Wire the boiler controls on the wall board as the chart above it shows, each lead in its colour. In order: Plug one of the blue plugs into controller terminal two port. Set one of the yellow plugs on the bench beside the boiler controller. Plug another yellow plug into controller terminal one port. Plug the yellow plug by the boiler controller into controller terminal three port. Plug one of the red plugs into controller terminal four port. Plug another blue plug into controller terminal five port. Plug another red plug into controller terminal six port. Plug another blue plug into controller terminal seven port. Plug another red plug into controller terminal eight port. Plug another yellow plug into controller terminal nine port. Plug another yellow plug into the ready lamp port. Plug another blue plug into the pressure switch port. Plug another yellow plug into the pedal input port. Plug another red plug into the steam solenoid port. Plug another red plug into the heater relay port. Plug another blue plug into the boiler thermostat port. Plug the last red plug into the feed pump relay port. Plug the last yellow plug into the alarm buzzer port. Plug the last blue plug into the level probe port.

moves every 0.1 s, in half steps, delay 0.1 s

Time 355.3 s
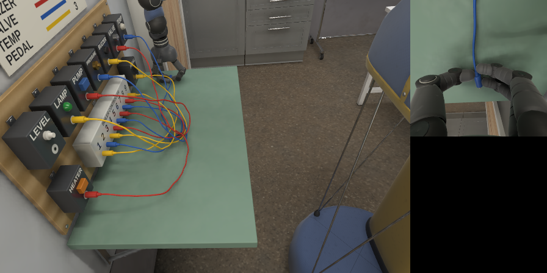C542 R451651515501600510401500516007t500481658i515504659m485517660e537511543

Rt500513494i500493496m500490496
Rm500490496
Rt500511494
hold
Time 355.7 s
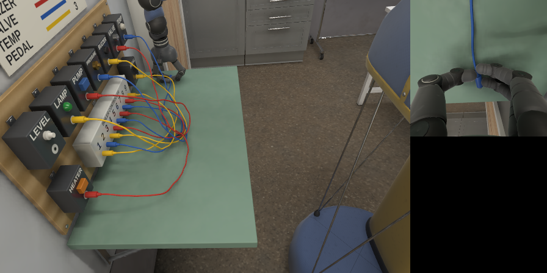C542 R451651515502599510401500516003t500485658i515504658m485517660e537511543

Ri500493496m500489495
hold
R503496497
R503486497
R502472499e499486498
R502464499t500508496i500495498m500492497
R503466497
